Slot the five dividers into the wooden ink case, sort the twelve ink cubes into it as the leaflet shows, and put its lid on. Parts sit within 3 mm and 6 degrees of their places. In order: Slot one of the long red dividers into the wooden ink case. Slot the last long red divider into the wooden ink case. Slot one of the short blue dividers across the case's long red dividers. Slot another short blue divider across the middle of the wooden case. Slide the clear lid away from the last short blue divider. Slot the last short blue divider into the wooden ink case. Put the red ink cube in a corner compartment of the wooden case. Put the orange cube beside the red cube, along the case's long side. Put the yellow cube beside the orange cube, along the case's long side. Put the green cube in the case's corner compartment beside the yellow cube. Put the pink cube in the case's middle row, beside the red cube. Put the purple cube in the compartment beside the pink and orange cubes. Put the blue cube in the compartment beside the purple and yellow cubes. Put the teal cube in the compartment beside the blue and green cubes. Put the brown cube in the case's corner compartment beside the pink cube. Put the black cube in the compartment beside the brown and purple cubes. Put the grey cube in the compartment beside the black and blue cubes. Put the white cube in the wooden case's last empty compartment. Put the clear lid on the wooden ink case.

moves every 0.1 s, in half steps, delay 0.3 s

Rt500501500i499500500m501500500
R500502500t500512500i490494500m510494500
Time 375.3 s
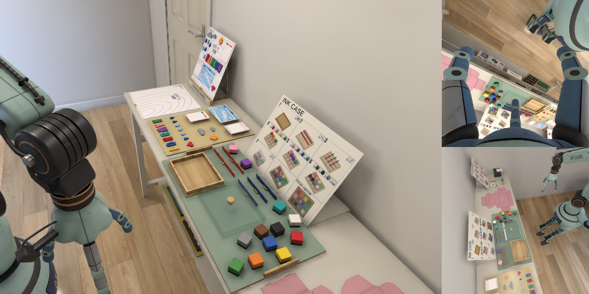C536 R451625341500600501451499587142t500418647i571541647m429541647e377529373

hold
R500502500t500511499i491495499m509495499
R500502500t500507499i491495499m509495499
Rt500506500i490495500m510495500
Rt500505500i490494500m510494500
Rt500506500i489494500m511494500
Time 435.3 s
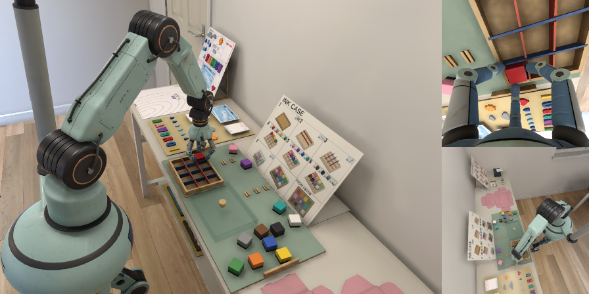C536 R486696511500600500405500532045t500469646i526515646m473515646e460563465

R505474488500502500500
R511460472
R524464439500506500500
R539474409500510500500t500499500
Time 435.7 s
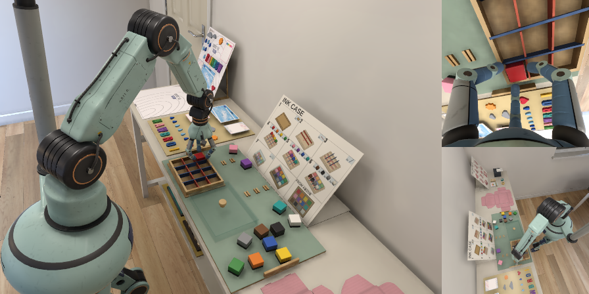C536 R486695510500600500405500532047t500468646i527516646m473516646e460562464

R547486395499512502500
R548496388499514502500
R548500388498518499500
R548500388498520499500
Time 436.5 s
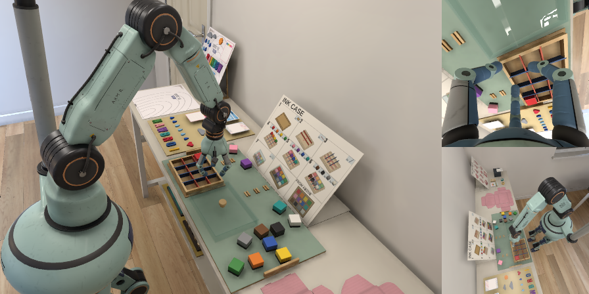C536 R503687471499600501413499550051t500466646i529516646m471516646e466550440

R549500389498520499500
R548500388498520499500
R546500389497520500500
R548500388497520500500
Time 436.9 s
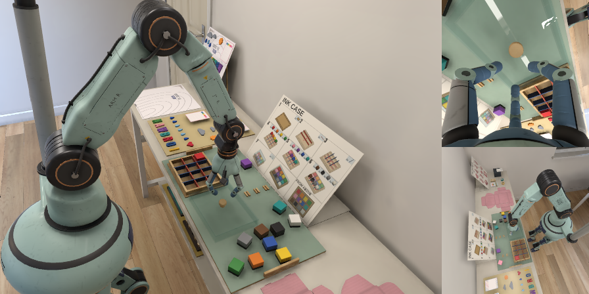C536 R514687446500600501422499562051t500466646i529516646m471516646e471549428

R549500389498518499500
R549502389498518499500
R548510390498514499500
R544520398497510500500
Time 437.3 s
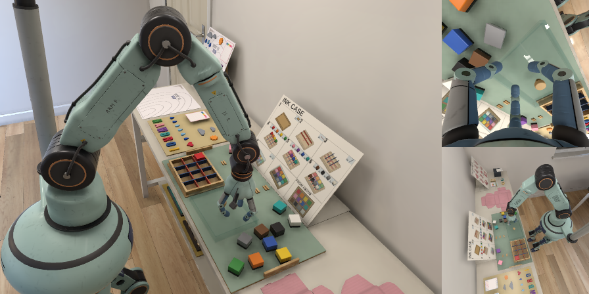C536 R524687422499600501432499573051t500466646i529516646m471516646e476551417

R532532427497506500500
R517538459498504499500
R508526485
R503510497
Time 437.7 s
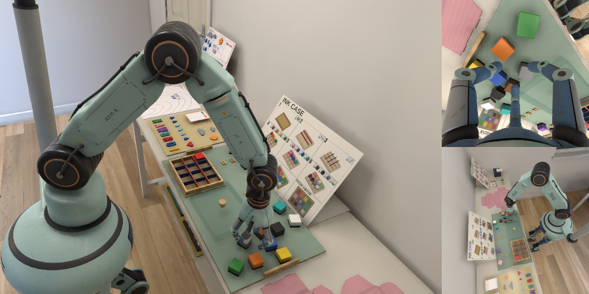C536 R533690399499600501439499579051t500466646i529516646m471516646e483557406

hold
R500500500500500500500
hold
hold
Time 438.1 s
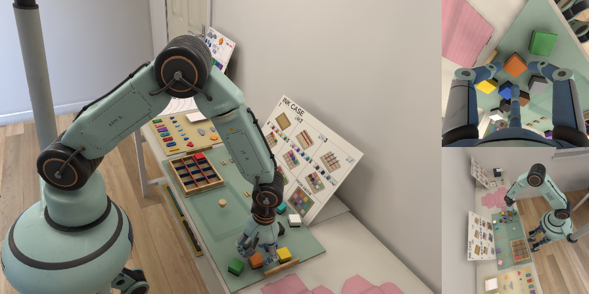C536 R535694396500600500440500580051t500466646i529516646m471516646e486560405

R500506500
R500512500
R500516500
R500514500t500504500i496498500m503498500
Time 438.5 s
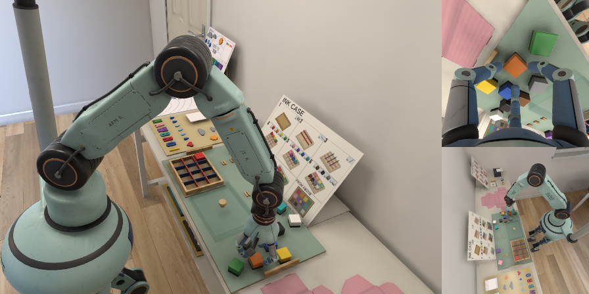C536 R535694396500600500440500580051t500466646i529516646m471516646e486560405

R500510500
R500506500t500504500
Rt500504500i496498500m503498500
Rt500504500m503498500
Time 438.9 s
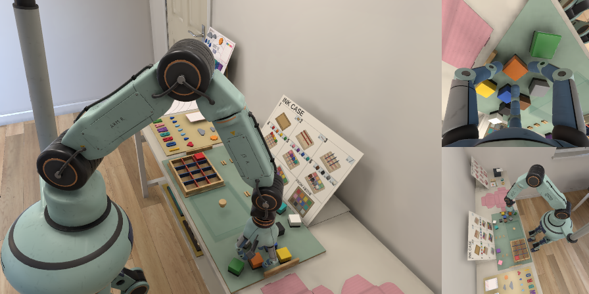C536 R535698396500600500440499580048t500468646i527516646m472516646e487562405

Rt500504500i496498500m503498500
Rt500499500i500499500m500501500
R500492500t500503499i496497499m504498499
R499480504t500506498i492495497m508496497
